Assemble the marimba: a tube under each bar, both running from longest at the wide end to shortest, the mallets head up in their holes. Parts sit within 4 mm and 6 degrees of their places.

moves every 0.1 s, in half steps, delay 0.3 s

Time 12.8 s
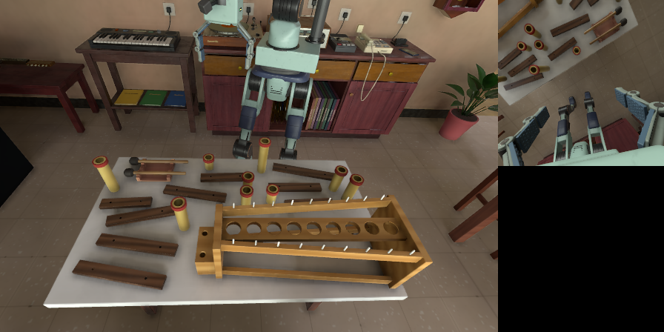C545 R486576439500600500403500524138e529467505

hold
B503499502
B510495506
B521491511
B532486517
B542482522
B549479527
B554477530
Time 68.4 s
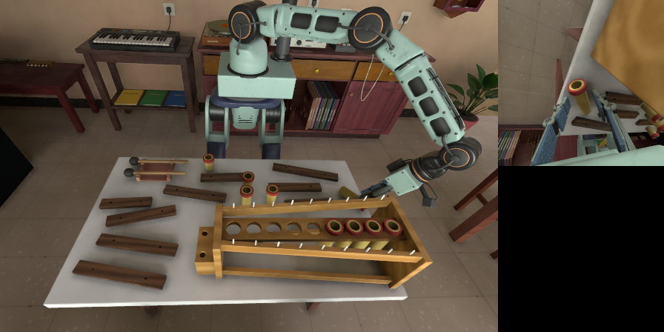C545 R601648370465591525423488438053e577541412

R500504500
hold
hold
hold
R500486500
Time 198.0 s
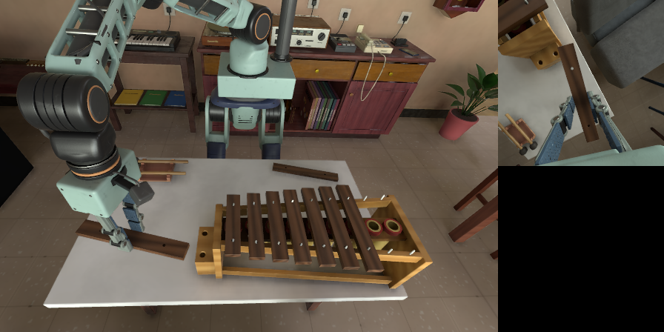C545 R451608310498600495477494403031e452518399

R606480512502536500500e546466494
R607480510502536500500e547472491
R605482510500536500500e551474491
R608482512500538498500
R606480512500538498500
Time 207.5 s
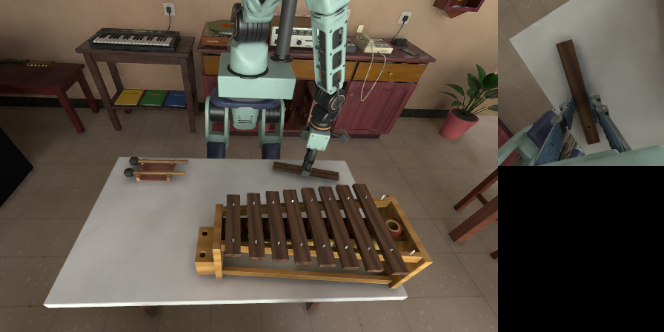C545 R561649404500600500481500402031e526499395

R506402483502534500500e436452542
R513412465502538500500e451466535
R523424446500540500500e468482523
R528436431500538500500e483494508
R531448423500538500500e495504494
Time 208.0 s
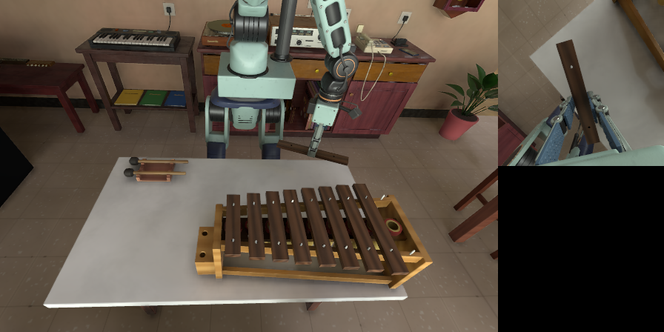C545 R562624402500600500463500407031e511482408

R532454417500538500500
R532462415500538500500
R534466414498538500500
R534468412498538500500
R536470412498538498500
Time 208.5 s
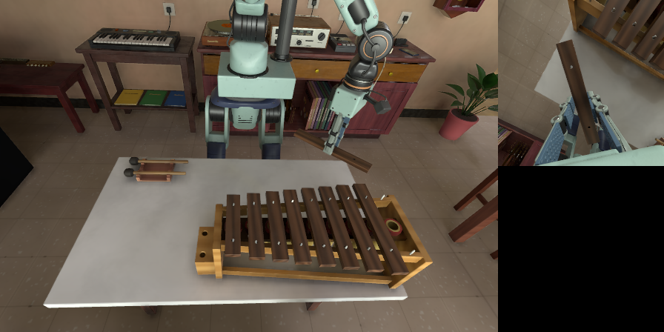C545 R569607384500600501433500426031e507481409

R534474412498536498500
R534476412498536500500e529536467
R536478410498538500500e535544465
R536482410496538500500e541546468
R537486408496536500500
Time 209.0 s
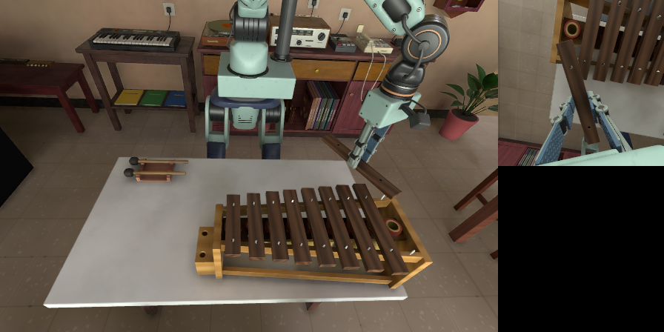C545 R577599363500600501413501452031e513487402

R537492408498534498500
R534506414498528498500
R529520429496518498500
R520536454496510500500
R508544477
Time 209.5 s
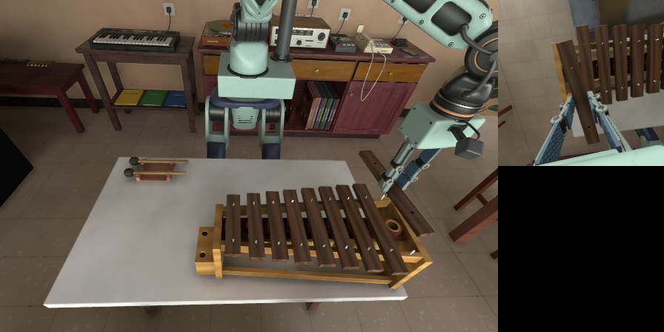C545 R588594336500600501401500487031e525502392

R503536492
R500522498
R500510500
hold
R500500500
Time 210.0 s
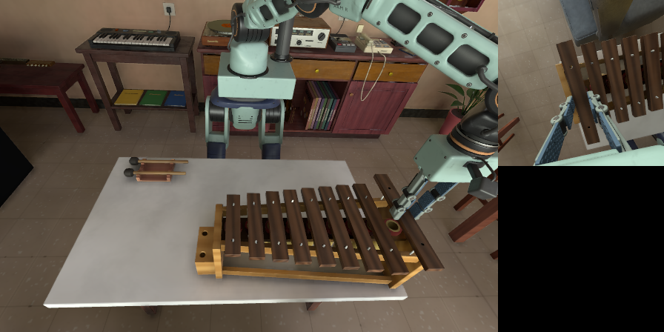C545 R593603326500600500400500497031e533515387

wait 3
R500502502
R500508504
R500512502
R500514500
R500516500
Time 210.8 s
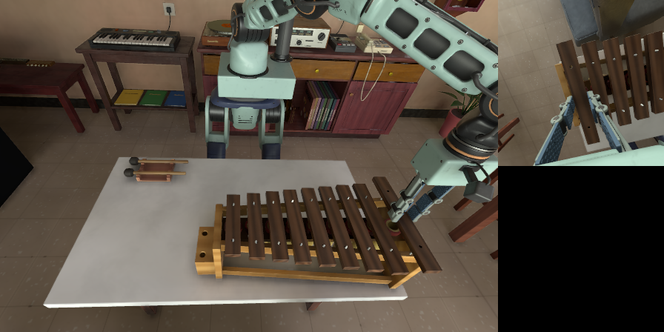C545 R593605326500600500400500497031e533515387

R500518502
R500516502
R500514500
hold
R500502500
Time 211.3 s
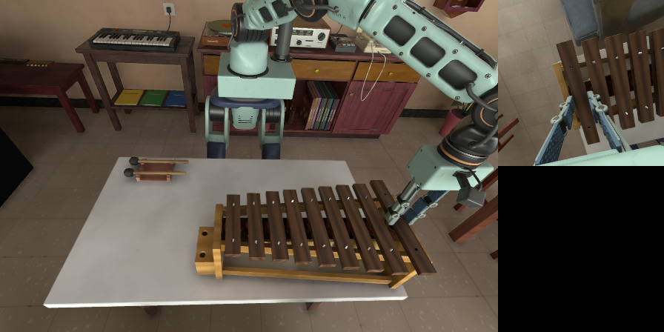C545 R593609326500600500400500497031e533517387

hold
hold
R500502500500500500510
R500502500500500500505
hold
hold
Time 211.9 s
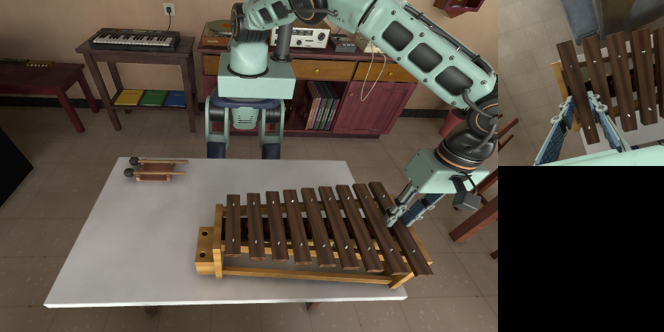C545 R593611326500600500400500497031e533518386

R500492500
R502478500
R500462500500500500496
R498450502
R479448510e473464509
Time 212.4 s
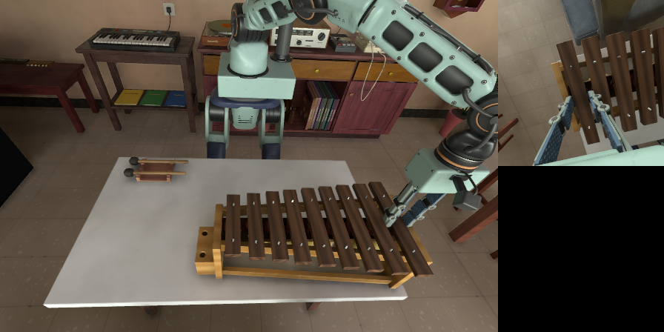C545 R593610326500600500400500497036e533517386

R452458523500502500500
R423474533500504498500
R406488543504508498500
R400498548508512495500
R400506548509518493500
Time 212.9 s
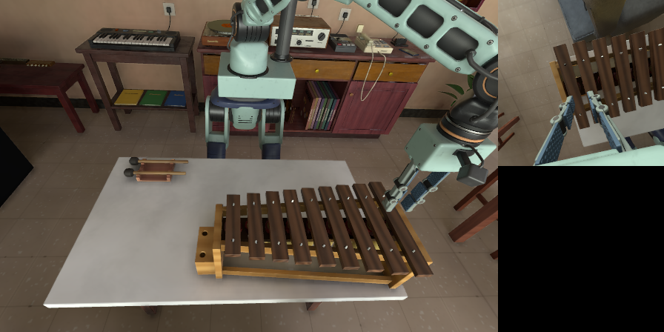C545 R586598329500600500400500497032e527508389

R398510548511524491500e414458530
R400514550513528491500e416466530
R400516548513528489500e421472532
R404516547513528489500e427476533
R402518548513530489500e429482535
